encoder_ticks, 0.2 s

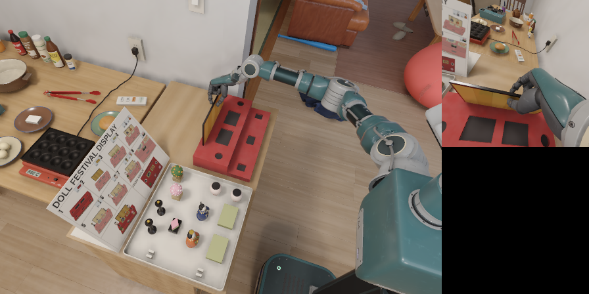R joints 44 65 -39 68 84 -50 8, 623 -467 194, 9 31 -94, 98 -21 3, 5, tips 18 31 124, 22 58 126, 6 44 64, -10 43 56, -22 42 52. Torso joints 718. Base. Camera 379 319 1004, 15 -57 -81, -95 -31 5
2550,2785,1607,2821,3006,1478,2139,5,18,31,124,22,58,126,6,44,64,-10,43,56,-22,42,52,718,0,0,2048

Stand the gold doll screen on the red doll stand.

2565,2810,1618,2845,3011,1446,2153,27,16,15,124,18,76,126,6,43,71,-10,41,62,-22,41,55,718,0,0,2048
